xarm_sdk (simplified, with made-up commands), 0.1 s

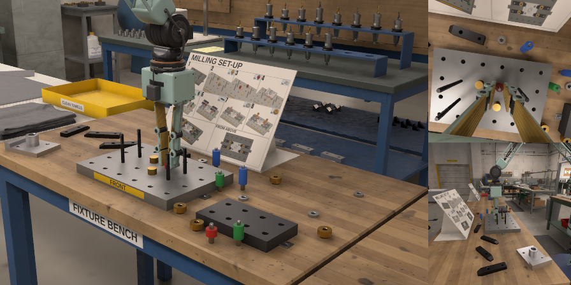R 871 0 906, 0 0 -100, 0 -100 0, 22. Camera -124 -1056 1436, 70 63 -32, 67 -74 1
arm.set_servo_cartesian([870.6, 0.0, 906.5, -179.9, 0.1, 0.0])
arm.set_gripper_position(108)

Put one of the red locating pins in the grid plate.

arm.set_servo_cartesian([870.6, 0.0, 905.8, -179.9, 0.1, 0.0])
arm.set_gripper_position(168)
